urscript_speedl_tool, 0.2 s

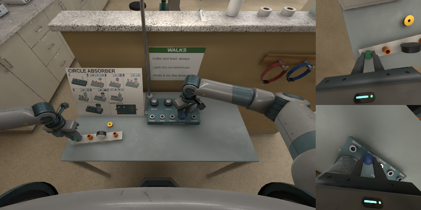R 147 682 399, 0 100 0, -89 0 -45, 35. L -447 707 271, 0 100 0, 100 0 0, 28. Base. Head 0 55. Camera 749, 0 82 57, 100 0 0

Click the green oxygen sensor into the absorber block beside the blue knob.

speedl(in_tool([0.000, 0.000, 0.000, 0.00, 0.01, 2.01]), a=5) # right
rq_move(198) # right
speedl(in_tool([0.000, 0.000, 0.000, 0.00, 0.00, 0.00]), a=5) # left
rq_move(219) # left
set_base([0.000, 0.000, 0.00])
set_head([0.00, 0.00])
